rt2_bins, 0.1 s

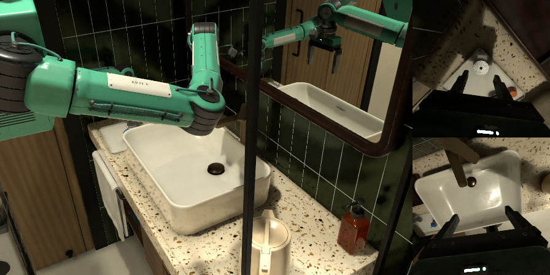R 607 45 1178, 0 0 -100, 0 -100 0, 110. L 453 595 882, 0 0 -100, 62 -79 0, 60. Base. Camera 138 -1040 1746, 33 78 -52, 91 -41 -3

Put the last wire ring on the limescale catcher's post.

0 128 128 128 128 128 128 0 127 128 127 128 128 128 117 128 128 128
